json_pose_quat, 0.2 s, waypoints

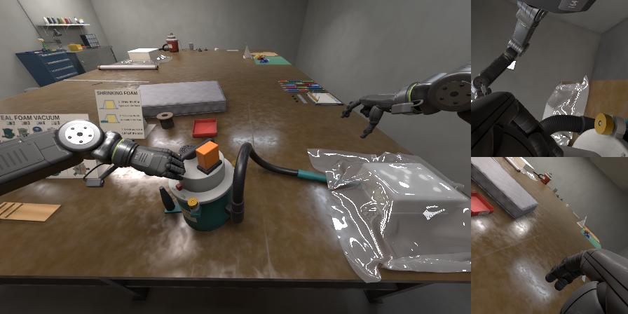R 546 -345 353, 26 5 -97, 95 19 26, 72, tips 13 -3 104, 20 81 105, 5 81 105, -9 34 56, -18 33 50. L 416 144 269, 35 -45 -82, 43 86 -29, 0, tips 18 -37 67, 14 -40 105, 5 -37 62, -9 -34 55, -18 -33 50. Base. Head 0 40. Camera 138 0 574, 76 0 -65, 0 -100 0
{"right": {"position": [0.546, -0.345, 0.353], "rotation": [0.084, 0.626, 0.768, 0.102], "gripper": 0.072, "thumb": [0.013, -0.003, 0.104], "index": [0.020, 0.081, 0.105], "middle": [0.005, 0.081, 0.105], "ring": [-0.009, 0.034, 0.056], "little": [-0.018, 0.033, 0.050]}, "left": {"position": [0.416, 0.144, 0.269], "rotation": [0.227, 0.179, 0.936, -0.199], "gripper": 0.000, "thumb": [0.018, -0.037, 0.067], "index": [0.014, -0.040, 0.105], "middle": [0.005, -0.037, 0.062], "ring": [-0.009, -0.034, 0.055], "little": [-0.018, -0.033, 0.050]}, "base": [0.000, 0.000, 0.000], "head": [0.000, 0.701]}

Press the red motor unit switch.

{"right": {"ring": [-0.009, 0.034, 0.055], "little": [-0.018, 0.032, 0.049]}, "left": {"position": [0.416, 0.144, 0.270], "rotation": [0.227, 0.179, 0.936, -0.200], "index": [0.014, -0.041, 0.105], "middle": [0.005, -0.036, 0.063], "little": [-0.019, -0.032, 0.051]}}
